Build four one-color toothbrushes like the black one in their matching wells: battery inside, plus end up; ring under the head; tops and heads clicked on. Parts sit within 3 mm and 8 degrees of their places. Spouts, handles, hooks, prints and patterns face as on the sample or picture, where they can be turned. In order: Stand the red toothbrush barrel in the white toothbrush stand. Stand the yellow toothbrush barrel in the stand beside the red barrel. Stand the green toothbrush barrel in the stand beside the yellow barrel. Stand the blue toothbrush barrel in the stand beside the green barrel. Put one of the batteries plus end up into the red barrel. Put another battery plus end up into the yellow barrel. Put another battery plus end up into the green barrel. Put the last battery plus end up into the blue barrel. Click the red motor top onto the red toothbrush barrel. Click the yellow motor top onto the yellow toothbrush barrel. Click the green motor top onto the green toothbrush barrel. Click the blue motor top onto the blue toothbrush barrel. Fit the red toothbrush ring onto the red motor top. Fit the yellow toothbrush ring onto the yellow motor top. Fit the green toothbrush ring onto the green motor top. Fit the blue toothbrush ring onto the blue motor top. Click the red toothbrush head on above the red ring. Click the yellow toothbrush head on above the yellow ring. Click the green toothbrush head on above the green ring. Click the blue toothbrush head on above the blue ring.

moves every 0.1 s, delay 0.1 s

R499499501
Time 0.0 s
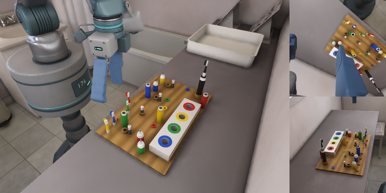C541 R479573348500600500528500596090e420461407

R499501501
R499507501e501509499
R499515502e501518500
R499523502e501524499
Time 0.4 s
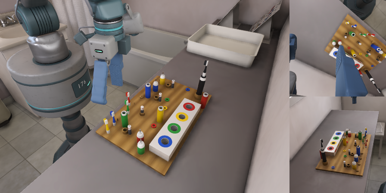C541 R479575348500600500528500596090e420462407

R500526502e503525498
R500526501e503524498
R499522501e502523499
R499520501e501522499
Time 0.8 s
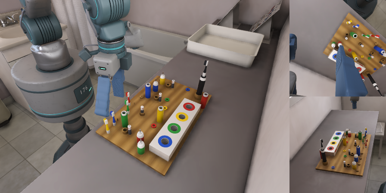C541 R479586348500600500528500596090e421472406

R499519502e501522500
R499520502e501522500
R499519501e500522500
R499514501e499521501
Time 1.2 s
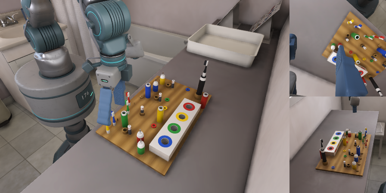C541 R479595348500600500528500596090e421481406

R499507501e499514501
hold
R500498501
hold
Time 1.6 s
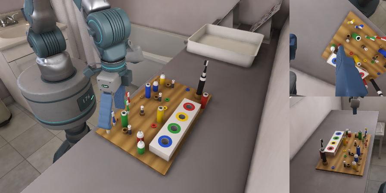C541 R479598348500600500528500596090e420486407

hold
R504499505500500500460
R511500509500501500460
R522501516500502500460
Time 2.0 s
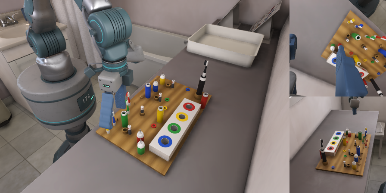C541 R480598349500600500528500596090e420486407

R532501522500503500460
R540502527500504500469
R544502529499504500500
R545503530500504499500
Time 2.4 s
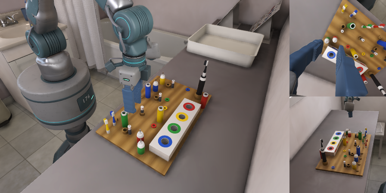C541 R494599358500600500532500595038e426488408

R545503531500504499500
R545503530500504499500
R546503530500504499500
R546504530500504499500
